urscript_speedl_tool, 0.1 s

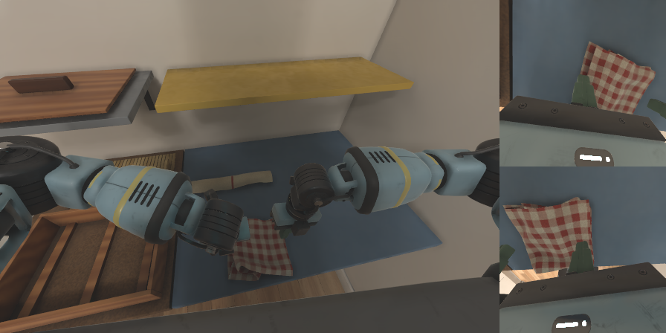R 97 495 202, -16 98 -8, 97 17 19, 0. L -63 490 188, -6 96 26, 98 0 19, 0. Base. Head -6 47. Camera 550, 0 73 68, 100 0 0

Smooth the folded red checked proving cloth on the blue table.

speedl(in_tool([-0.018, -0.008, 0.075, 0.06, 0.12, -0.04]), a=5) # right
rq_move(255) # right
speedl(in_tool([0.000, -0.011, 0.084, -0.02, -0.05, 0.00]), a=5) # left
rq_move(255) # left
set_base([0.000, 0.000, 0.00])
set_head([0.00, 0.00])
